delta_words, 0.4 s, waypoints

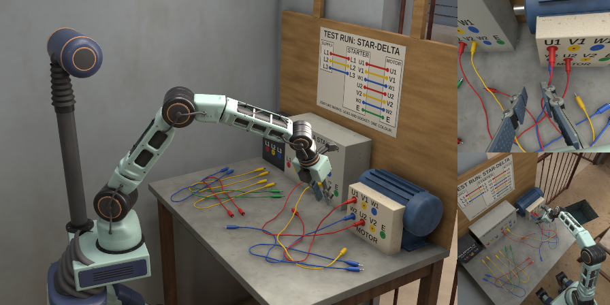R 291 805 1564, 34 87 35, 72 1 -70, 29. Base. Camera 949, 0 38 92, 100 1 0

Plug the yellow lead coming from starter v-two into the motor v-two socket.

R right 38 down 59 near 109 tipaway 1 ccw 10 tipright 1 B500500500
